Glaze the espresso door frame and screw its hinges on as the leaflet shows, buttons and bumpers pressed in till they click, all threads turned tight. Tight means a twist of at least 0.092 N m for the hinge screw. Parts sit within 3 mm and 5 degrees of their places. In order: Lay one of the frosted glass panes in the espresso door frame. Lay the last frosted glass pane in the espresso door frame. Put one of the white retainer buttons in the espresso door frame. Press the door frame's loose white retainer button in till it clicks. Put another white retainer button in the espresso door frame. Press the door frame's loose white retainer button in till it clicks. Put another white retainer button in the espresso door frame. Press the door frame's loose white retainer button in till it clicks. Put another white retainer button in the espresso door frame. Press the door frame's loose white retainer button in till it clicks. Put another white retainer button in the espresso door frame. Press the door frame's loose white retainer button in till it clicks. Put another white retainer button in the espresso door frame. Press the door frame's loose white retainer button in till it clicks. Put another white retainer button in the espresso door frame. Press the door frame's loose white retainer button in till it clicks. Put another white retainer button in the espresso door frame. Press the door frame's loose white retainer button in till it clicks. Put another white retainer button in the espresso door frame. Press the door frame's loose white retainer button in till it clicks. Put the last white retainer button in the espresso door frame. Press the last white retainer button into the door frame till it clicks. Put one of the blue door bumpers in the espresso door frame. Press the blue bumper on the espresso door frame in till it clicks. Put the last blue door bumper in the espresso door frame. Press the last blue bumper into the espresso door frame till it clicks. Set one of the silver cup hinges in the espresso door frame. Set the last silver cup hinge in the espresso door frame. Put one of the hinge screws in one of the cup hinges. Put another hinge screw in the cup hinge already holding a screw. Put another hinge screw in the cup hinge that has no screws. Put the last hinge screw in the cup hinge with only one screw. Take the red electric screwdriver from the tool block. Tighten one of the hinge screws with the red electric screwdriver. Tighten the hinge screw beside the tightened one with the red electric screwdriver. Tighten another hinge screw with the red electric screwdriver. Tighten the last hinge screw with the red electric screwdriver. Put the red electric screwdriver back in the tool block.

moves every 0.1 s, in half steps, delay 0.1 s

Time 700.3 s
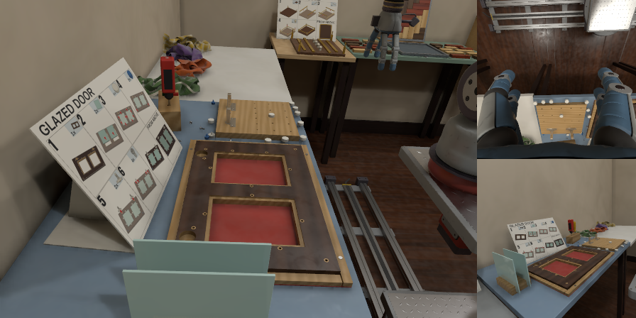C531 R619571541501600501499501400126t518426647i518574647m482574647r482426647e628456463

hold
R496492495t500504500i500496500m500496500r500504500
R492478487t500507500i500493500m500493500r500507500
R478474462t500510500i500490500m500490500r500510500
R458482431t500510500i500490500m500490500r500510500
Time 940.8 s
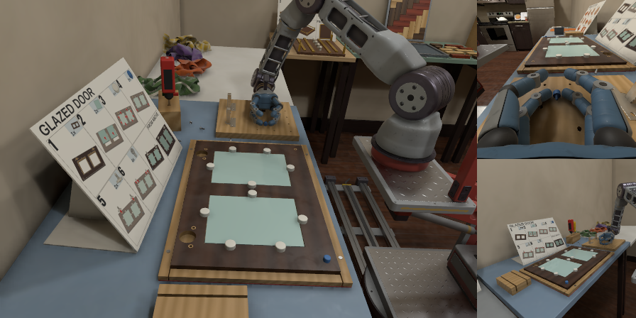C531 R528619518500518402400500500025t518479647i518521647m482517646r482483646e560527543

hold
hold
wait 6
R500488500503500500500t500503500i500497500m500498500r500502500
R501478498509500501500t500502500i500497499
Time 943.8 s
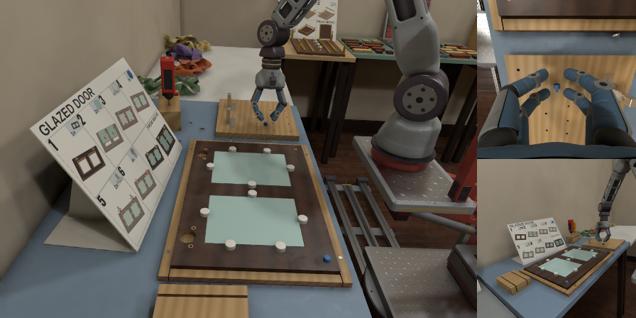C531 R528614513500599486400499497023t518480647i518519646m482519646r482481646e581479494

R500502500507500500500
hold
R500500500
hold
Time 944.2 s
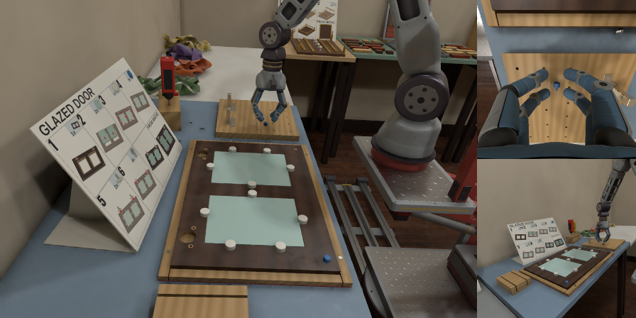C531 R527614513499600493400499497023t518480647i518519646m482519646r482481646e582478491

R500504500
R501518498501498498500
R500532497
R500538497
R500532500502500501500
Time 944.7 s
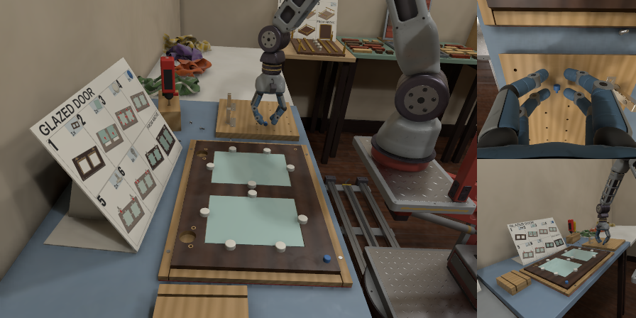C531 R527617512500600493400500496023t518480647i518519646m482519646r482481646e579480492

R500520500
hold
hold
Rt500502500i500499500m500500501r500501501
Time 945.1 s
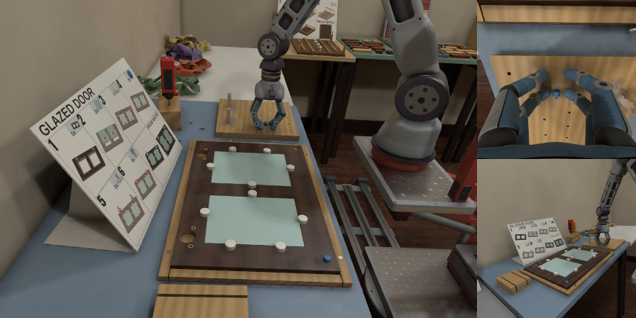C531 R527621512500600494400499496023t518480647i518519646m482519646r482481646e576481493

Rt500505500i500496501m500496501r500504501
Rt500505500i500496500
Rt500505500i500495500m500495500r500505500
Rt500505500i500494500m500494500r500506500
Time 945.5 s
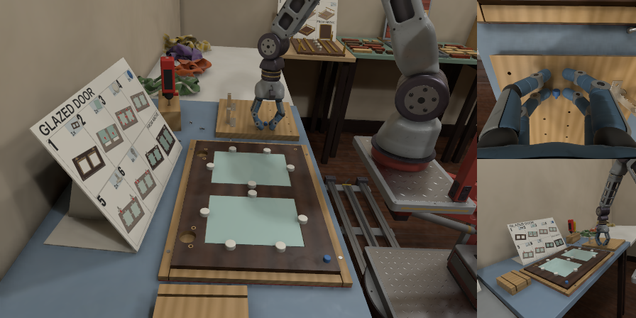C531 R527621512499600495400499496016t518485647i518516647m482517647r482482647e577481493

Rm500494500r500506500
Ri500496500r500506500
Rt500503499i500495498m500495498r500506498
Rt500501500i500499500m500497500r500504500
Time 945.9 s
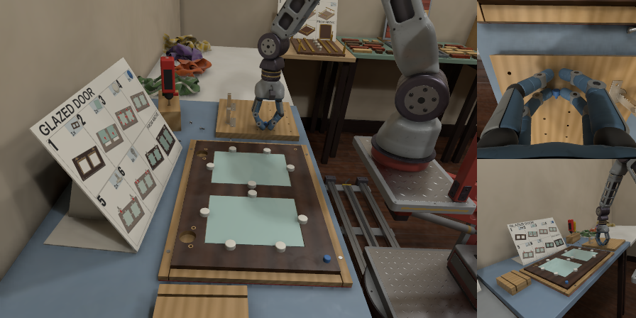C531 R527621512499600495400499496006t518489647i518511647m482513647r482486647e577481493

Rm500497499r500504499
Rr500505500
Rt500499500m500497499r500505499
Rm500496499r500506499
R501504498
R501498498m500495499r500506499
R500492500r500507498
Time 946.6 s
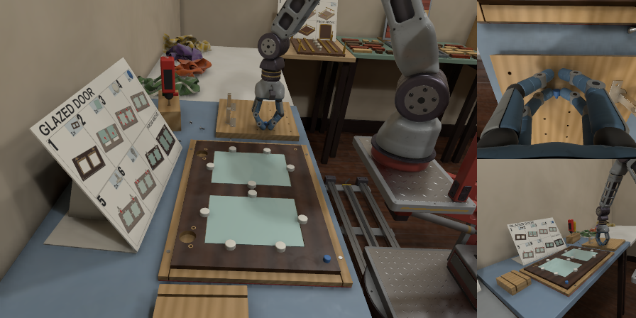C531 R527621512500600495400499496005t518489647i518510647m482513647r482487647e577481493

R500484500m500494498
R500482500r500507498
R500488500m500493498
Rm500493497r500507497
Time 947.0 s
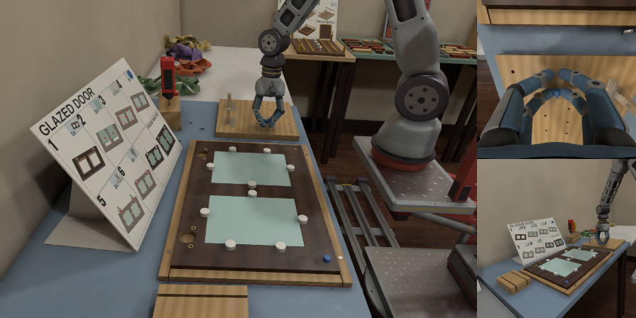C531 R527618512499600494400499496005t518489647i518510647m482513648r482488648e579480492

Rm500492497r500508497
hold
R500498500498500499500m500491497r500508497
R504490498493500500500r500508496
R505484493486500500500
R512480484476500500500m500490496r500509496
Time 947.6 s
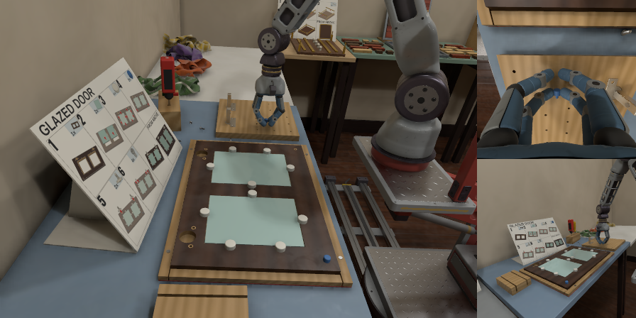C531 R528617512500600492400500496005t518489647i518510647m482513647r482488647e579480493

R515482476467498498500
R520484472460498498500m500489496
R519488470460498498500
R520490468460498498500r500510496
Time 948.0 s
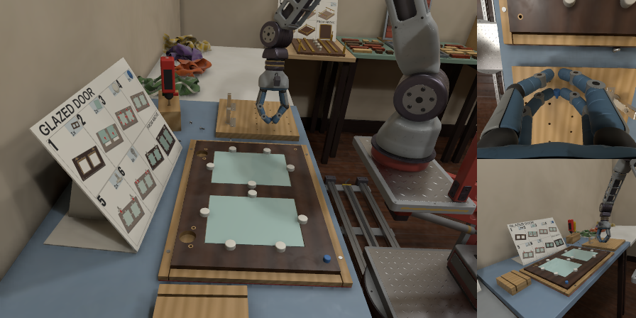C531 R531614507501596471400499496005t518489647i518510647m482512647r482488647e581480496

R520492468461498497500m500489495
R519494470459498495500m500488495
R520494468460498498500
R520496468460498498500m500488495r500511496
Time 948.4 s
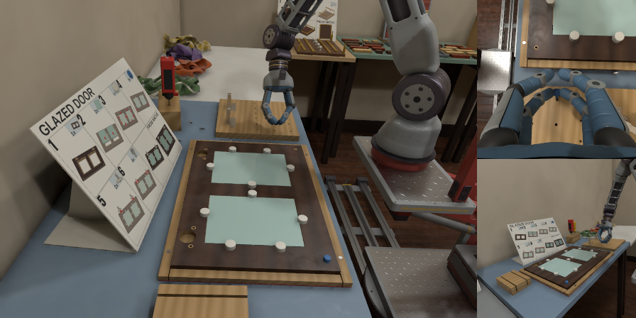C531 R535611500503584446400500494005t518489647i518510647m482512647r482488647e579483502

R522496469461498497500r500511495
R519498470459498495500
R520498468459498495500m500487495r500512495
R522500466461498497500m500487494
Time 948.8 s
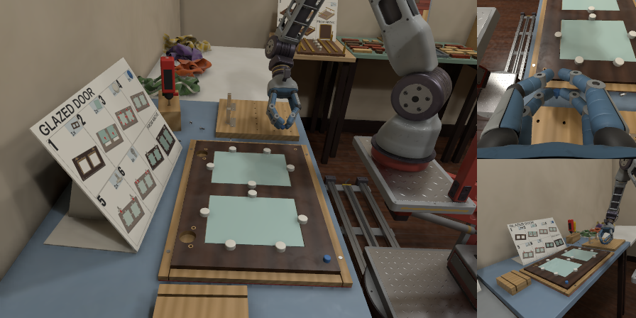C531 R539610493505566425400499493005t518489647i518510647m482512647r482488647e574488510

R522500466461498497500
R520502468461498497500r500513495
R520506468461498497500m500487494
R520508468462498495500
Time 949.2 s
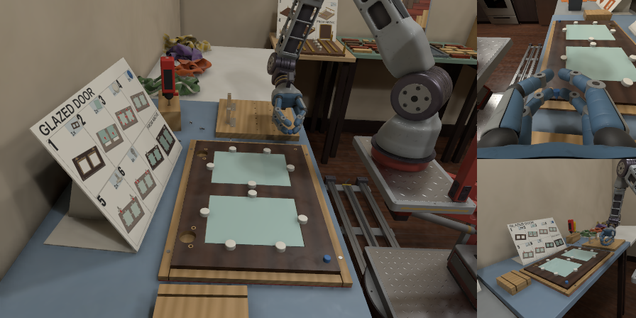C531 R544610485508542410400499491005t518489647i518510647m482512647r482488647e568497518

R518510471465498494500m500486494
R512514479475498497500r500514494
R505518489486500500500
R502514497r500515494
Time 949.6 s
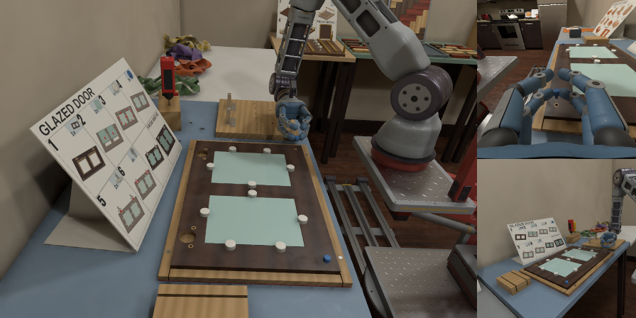C531 R547611479510520402400500490005t518489647i518510647m482511647r482488647e560508525

hold
hold
Rr500516494
R500502500m500485494
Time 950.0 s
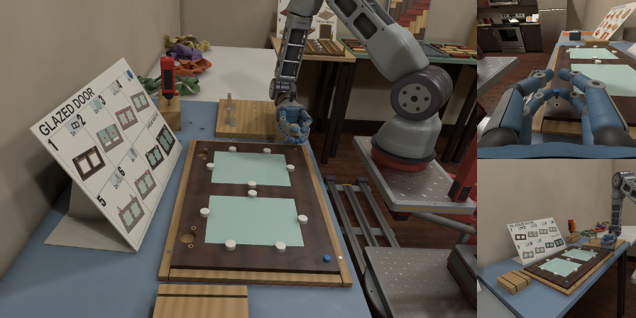C531 R547613479509517402400499490005t518489647i518510647m482511647r482488647e558510526

R499508502
R499516504r500516493
R499518504r500516493
R499516502
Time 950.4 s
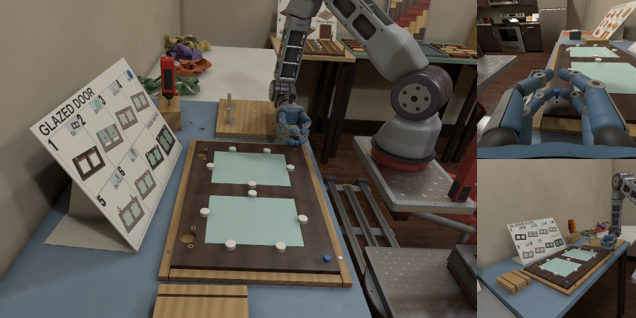C531 R547615479509517402400500490005t518489647i518510647m482512647r482488647e558512527

R500512497
R500508497m500484493r500517492
R501506498
R501506498m500483493
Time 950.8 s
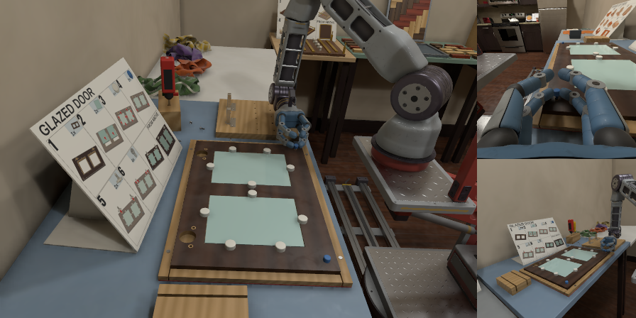C531 R547617479509517402400500490005t518489647i518510647m482512647r482489647e556514528

R500504500
R499504502
R499504504r500517492
hold
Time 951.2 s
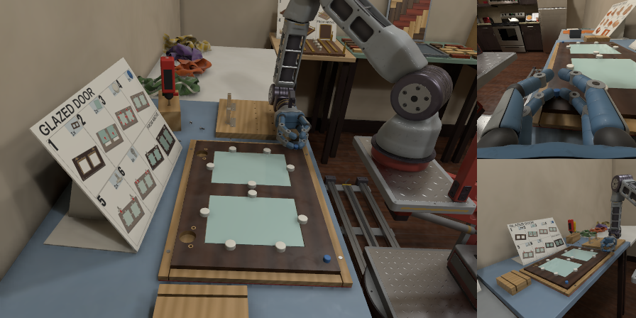C531 R547618479509518402400500490005t518489647i518510647m482512647r482488647e556515528

R500502503m500482492
R498502503
R499500502r500518492
Rr500518491
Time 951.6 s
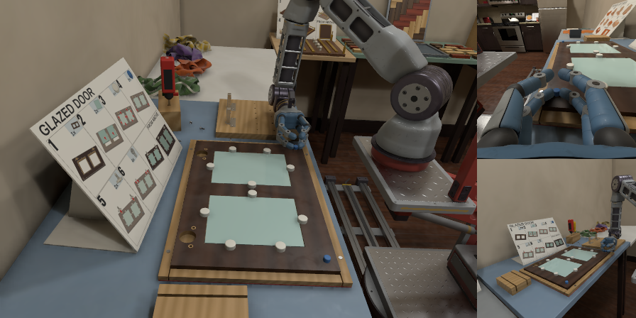C531 R547619480510517402400500490005t518489647i518510647m482511647r482488647e556515529

Rm500482492
hold
hold
Rt500497500i500504500m500485492r500515492
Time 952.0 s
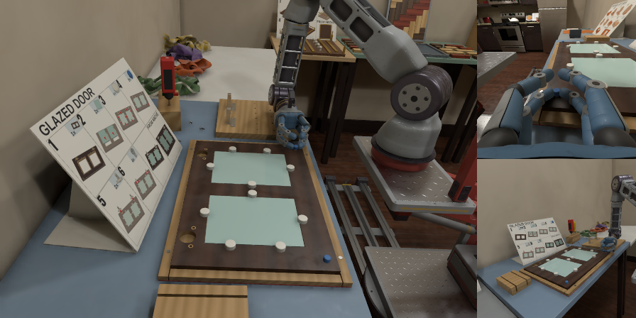C531 R547618480509517402400500490005t518489647i518510647m482511647r482488647e556515529

Rt500493500i500507500m500490493r500511492
Ri500507500m500491493r500509493
Rm500492494r500508493
Rm500493495r500507495
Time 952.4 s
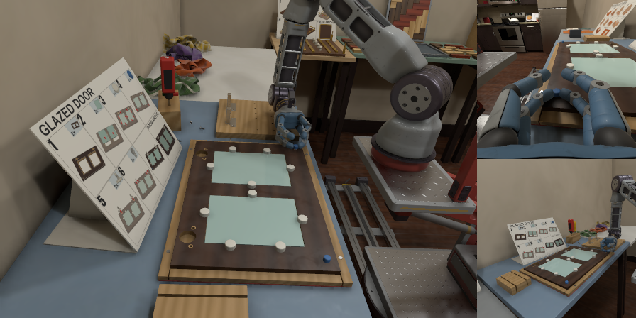C531 R547618480509517402400500490018t518483647i518517647m482512645r482488645e556515529

Rm500495496r500506496
Rm500496498r500505498
Rm500497499r500504499
Rm500498500r500503500
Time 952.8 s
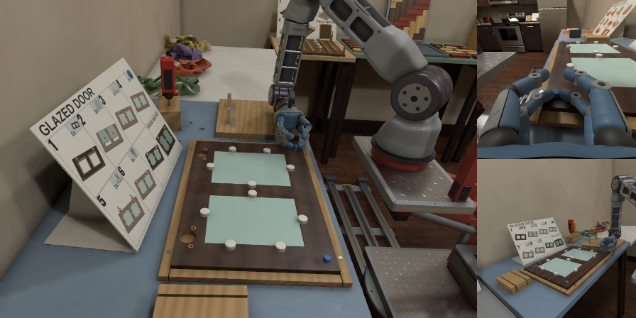C531 R547618480509517402400500490020t518482647i518518647m482512643r482488643e556515529

Rm500498500r500502500
Rm500499500r500501500
Rm500500501r500500501
Rm500501501r500499501
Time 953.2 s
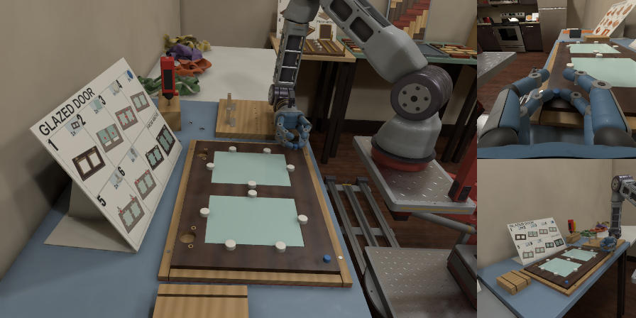C531 R547618480509517402400500490020t518482647i518518647m482513644r482487644e556515529

Rm500502501r500499501
Rm500503501r500498501
R500498500m500504501r500496501
R500488500
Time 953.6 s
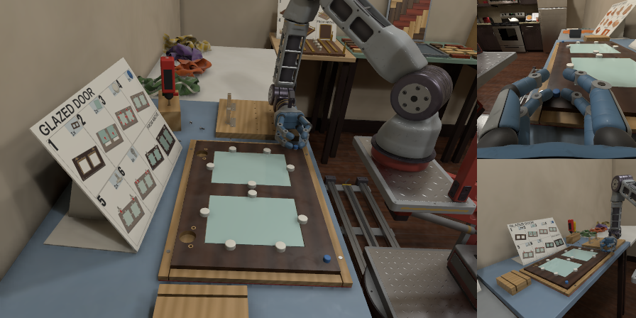C531 R547618480509518402400500490020t518482647i518518647m482515646r482485646e556515529

R502480501m500502501r500497501
R504480501
R510486500
R520494500
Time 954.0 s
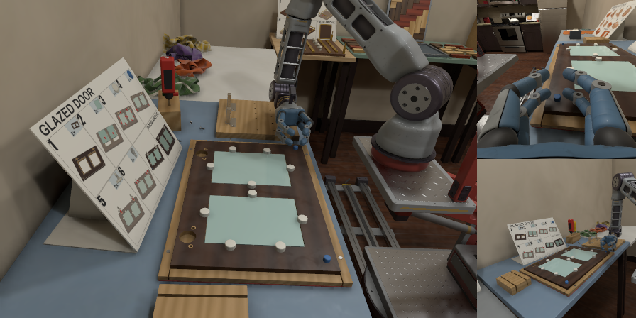C531 R548615480509518402400499490020t518482647i518518647m482518647r482482646e558512528

R524500500
R519508501
R510512500
R503514500
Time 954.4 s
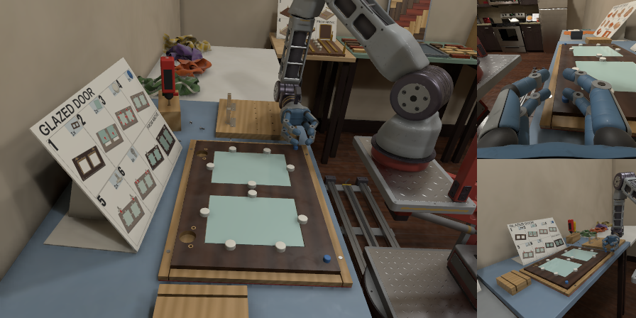C531 R552616480509517402400499491020t518482647i518518647m482518647r482482647e560512529

R500516500
R500516500
R500518500
hold
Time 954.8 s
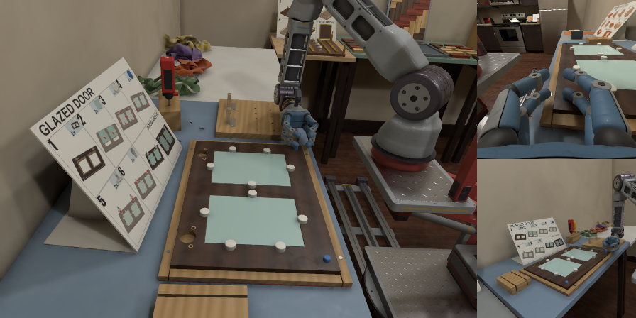C531 R552617480509517402400499490020t518482647i518518647m482518647r482482647e559514530

hold
R498496499
R496478502505498496500t500498500i500502500m500502500r500499500
R483468510510488497500t500497500i500503500m500504500r500497500
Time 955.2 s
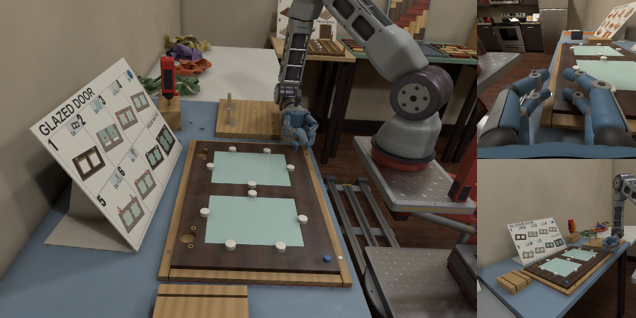C531 R552616480509517402400498490020t518482647i518518647m482517647r482482647e559514530

R467468518516478502500t500497500
R455474525522470503500m500502500
R453480528523468506500
R451484527523468506500
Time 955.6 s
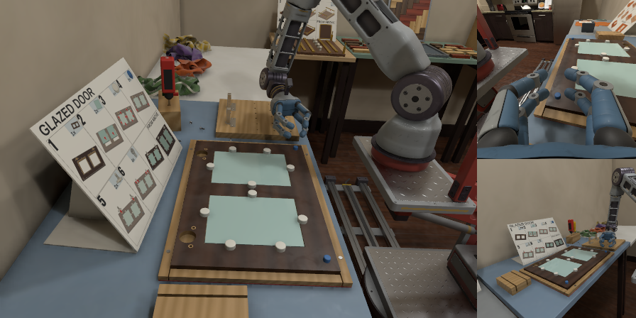C531 R546611484525529408403500474026t518479647i518521647m482521646r482479647e559506522

R451486527521468508500
R451486527520468510500
R451488527519468511500
R451488527521468512500
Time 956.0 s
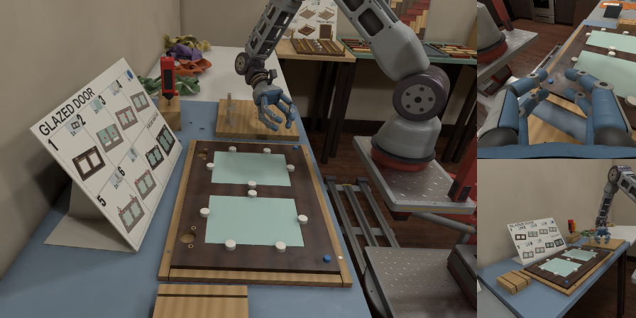C531 R536608490542544421412500453026t518479647i518521647m482521646r482479647e556503513

R451490527521468512500
R451490527520468514500
R451490527518468516500
R453490525517468517500
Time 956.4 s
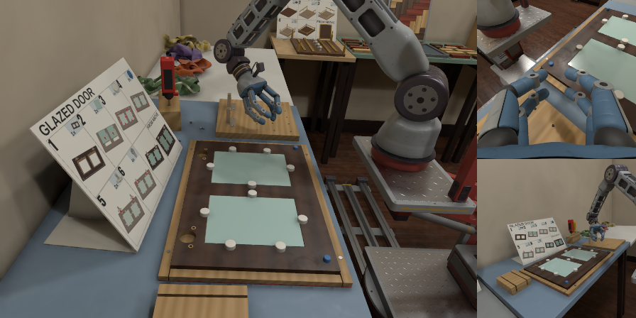C531 R526606497553559439425500434026t518479647i518521647m482521646r482479647e553502506

R454490526514468518500
R453492528514468518500
R453492528513468519500
R454492526512468521500
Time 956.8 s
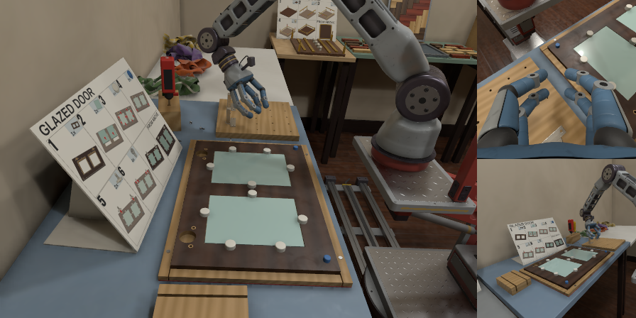C531 R517604503557572459442500419026t518479647i518521647m482521646r482479647e551502501

R454492526512468521500
R454492526511468523500
R454494526511468523500
R456494527508468523500
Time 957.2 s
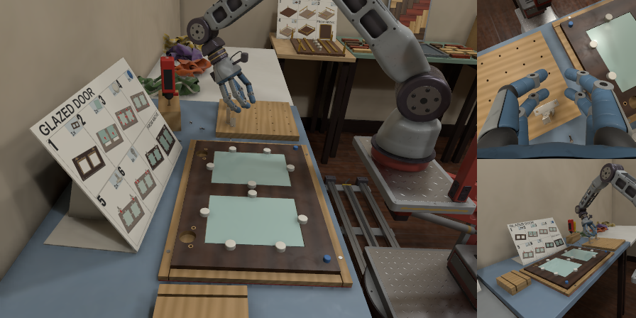C531 R507603509552582478462500408026t518479647i518521647m482521646r482479647e550502497

R456496527507468522500
R455496529505468523500
R454498526504468525500
R457504526503470524500
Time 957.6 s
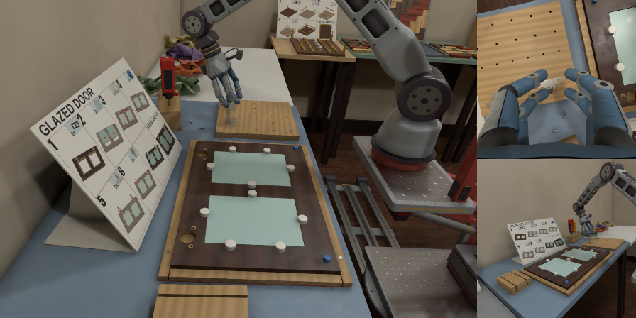C531 R498602515542591493484500401026t518479647i518521647m482521646r482479647e551501495

R463510525502472521500
R477522518502482514500
R493526507
R500522500
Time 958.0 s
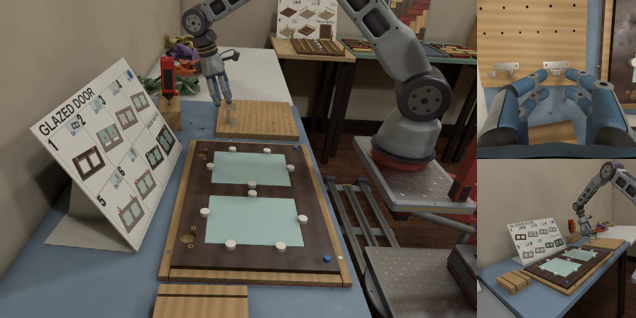C531 R491605520531595500500500400026t518479647i518521647m482521646r482479647e551500495

hold
hold
hold
R501502498500500507500
R501508498500500514500
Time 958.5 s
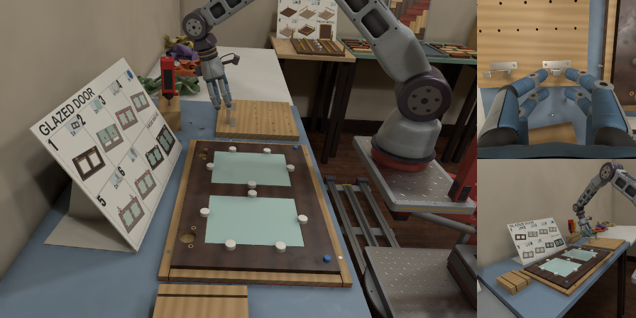C531 R491607520530595501500501400026t518479647i518521647m482521646r482479647e550501495

R503518500498500516500
R502530501498500513500
R502532501499500509500
R500530500
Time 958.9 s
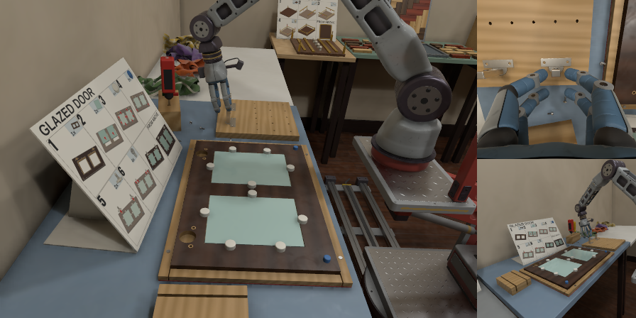C531 R491611520521598500500500400026t518479647i518521647m482521646r482479647e553498495

R498518499
hold
R500500500
Rt500503500i500496500m500497500r500504500
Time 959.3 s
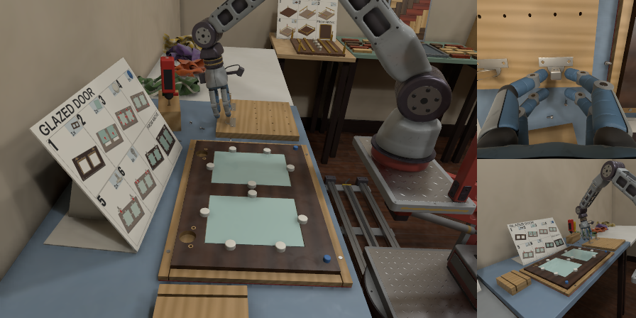C531 R491615520520598500500500400026t518479647i518521647m482521646r482479647e552499495

Rt500507500i500494500m500493500r500507500
Rt500510500m500490500
Rt500505500i500494500m500495500r500505500
Rt500504500i500494500m500495500r500505500
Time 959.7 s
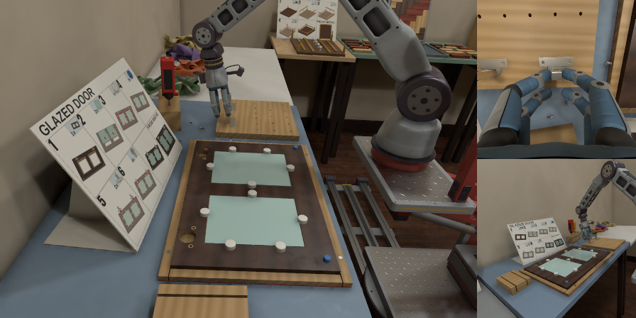C531 R491615520520598500500500400014t518486647i518516647m482514647r482485647e552499495

Rt500508496i500486494m500489495r500512495
Rt500517491i500475486m500478488r500523488
Rt500521489i500470483m500475485r500525485
Rt500519491i500474486m500482490r500518490
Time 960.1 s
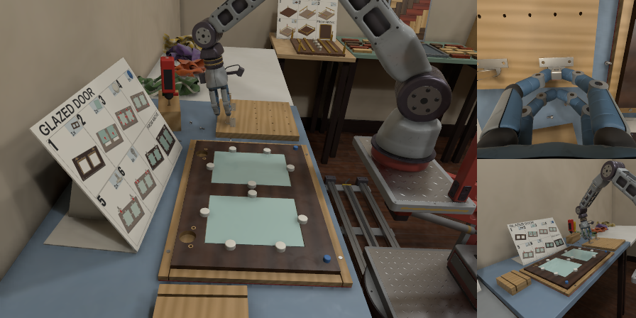C531 R491615520520598500500500400010t518487646i518514646m482505643r482494643e552499495

Rt500520490i500471484m500481489r500519489
Rt500521489i500470483m500480488r500520488
hold
Rr500521488
R500492500m500479488
R500478500
R497464490
R492460477
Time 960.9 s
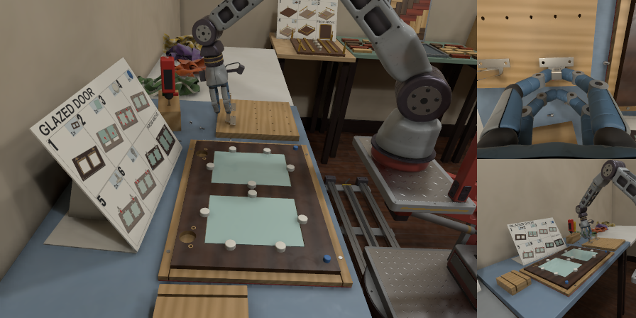C531 R491612520519598500500500400010t518488646i518513646m482505643r482495643e553498495

R483464451
R474470427
R467476408
R467480402
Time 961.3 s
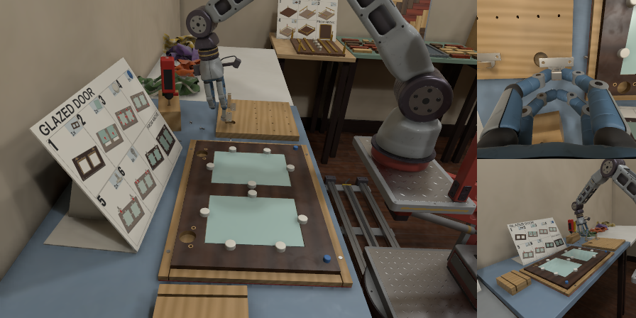C531 R487605508519598500500500400010t518488646i518513646m482505643r482495643e554496490

R467484402
R465486401
R466488400
R466490400501500498500
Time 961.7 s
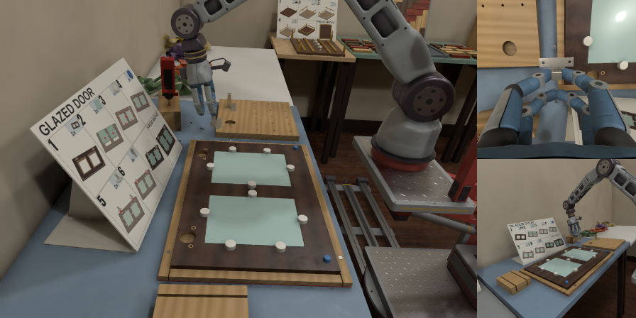C531 R480602488520598500500500400010t518488646i518513646m482505643r482495643e551497480

R467496405
R470504412
R476510434
R488520462
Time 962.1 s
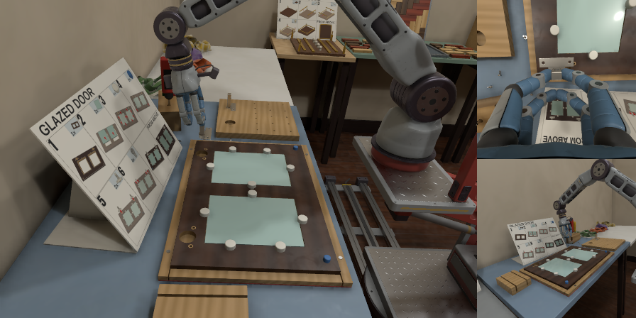C531 R473601469520598501500501400010t518488646i518513646m482505643r482495643e547501471

R495518487
R500510497
hold
hold
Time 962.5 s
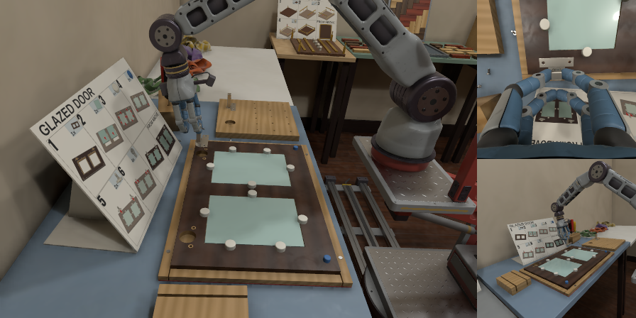C531 R472604466520598500500500400010t518488646i518513646m482505643r482495643e545503469

hold
R499514502498502499500
R499530502500504497500
R499536502500502497500
R500528500
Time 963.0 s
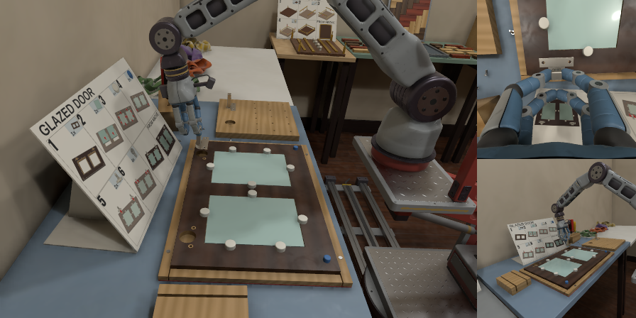C531 R472607466521598499499500400010t518488646i518513646m482505643r482495643e543505469

R500520500
R500512500
R500508500
R500510500
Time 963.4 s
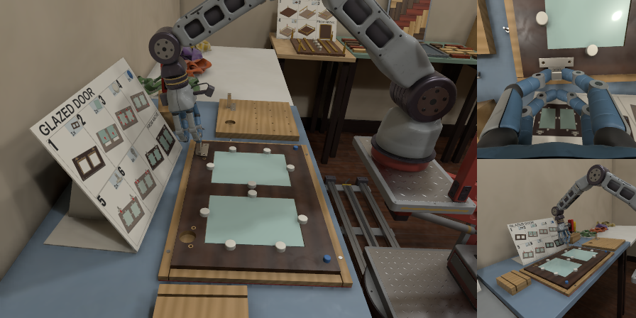C531 R472612466522598499499500400010t518488646i518513646m482505643r482495643e542507469

R500512500
R500514500
hold
hold
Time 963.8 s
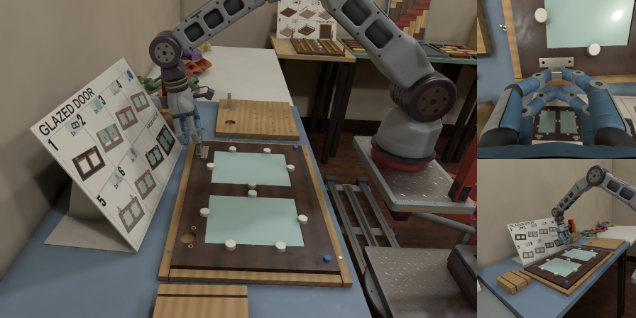C531 R472614466522598499499500400010t518488646i518513646m482505643r482495643e541508469

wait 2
Rt500516492i500476488m500484491r500516491
Rt500506498i500491497m500494498r500506498
Rt500499500i500500501m500500501r500500501
Ri500501500m500501500r500499500
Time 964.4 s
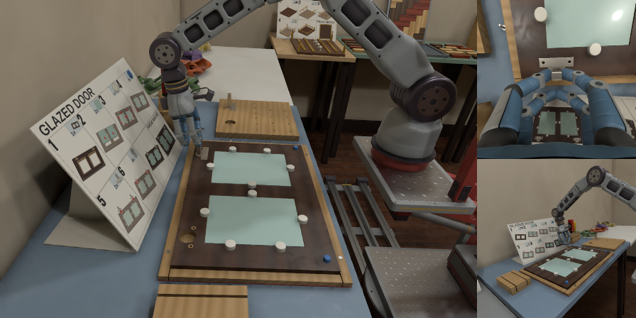C531 R472614466522598499499500400011t518487646i518514647m482506643r482494643e541508469

hold
Rt500500499i500500499m500500499r500500499
Rt500498499i500502499m500502499r500498499
Rt500493500i500507499m500509501r500491501
Rt500492500i500508499m500511502r500489502
Rt500495501i500505500m500511503r500489503
